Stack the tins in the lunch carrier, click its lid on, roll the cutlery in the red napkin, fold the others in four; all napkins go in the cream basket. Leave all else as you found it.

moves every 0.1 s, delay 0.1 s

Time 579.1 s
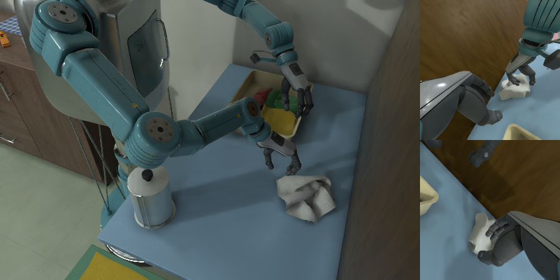C544 R549679406508600497594491467036t515521624i521572625m504572625e469615367 L559653440504597478448521583036t515479624i521428626m504427626e517609537

hold
hold
R500500500500499500500
R501500500499497500500
R502500500498493500500
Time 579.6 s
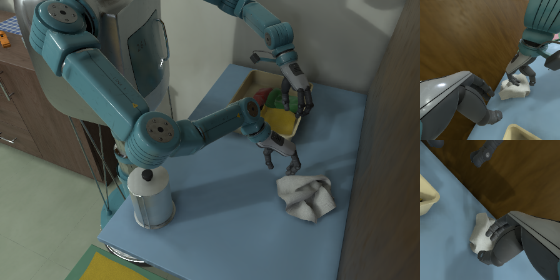C544 R549680407508600497595491469036t515521624i521572625m504572625e469615368 L560653440504597478448521583036t515479624i521428626m504427626e517609537

R502500500498490500500
R503500501497487500500
R504500501497485500500
R504501502497485500500
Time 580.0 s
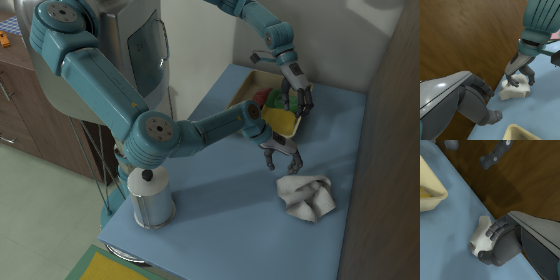C544 R550680407509599494598490485036t515521624i521572625m504572625e469613366 L559653440504597478448521583036t515479624i521428626m504427626e517609537

R503501501496485500500
R503500501496485500500e504490496
R504500501497484500500
R504501501497484500500
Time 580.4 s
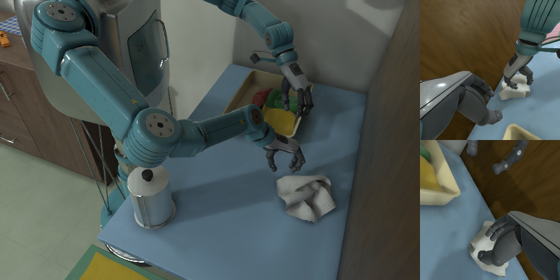C544 R551680407510599491599490508036t515521624i521572625m504572625e469610365 L559653440503597478448521583036t515479624i521428626m504427626e517609537

R503501501497485500500
R503500501496485500500
R503500502496485500500
R503500502497485500500
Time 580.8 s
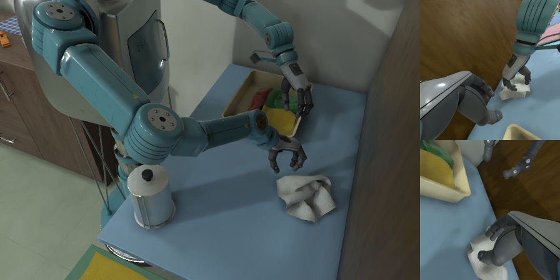C544 R553680408513598488594491534036t515521624i521572625m504572625e471606364 L560653440504597478448521583036t515479624i521428626m504427626e517609537

R503501501497485501500m500499500
R503501501497484501500t500501500
R504500502497484500500
R504500502496485500500e512482507
